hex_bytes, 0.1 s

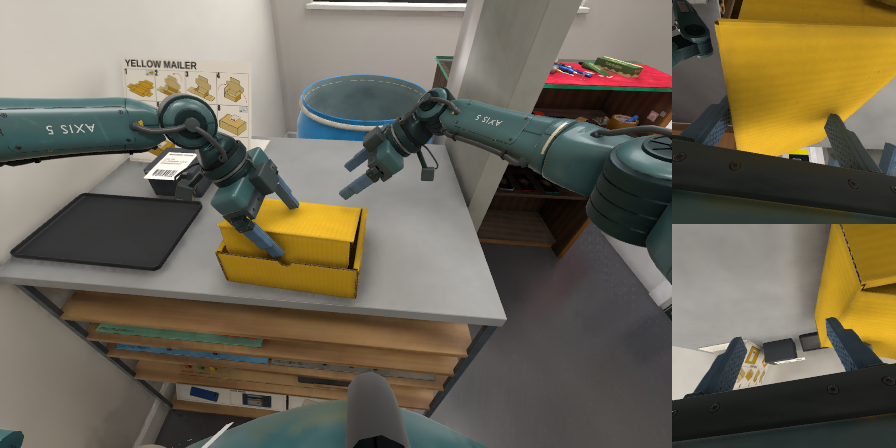R 27 348 513, -70 71 10, -13 2 -99, 87. L -88 341 365, 46 88 4, 15 -12 98, 95. Base. Head 6 43. Camera 1299, 0 68 73, 100 0 0

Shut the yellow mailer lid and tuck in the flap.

76E8CA7C18107EE7FF8AB80D7F07F88337FC7FC172800800800800800
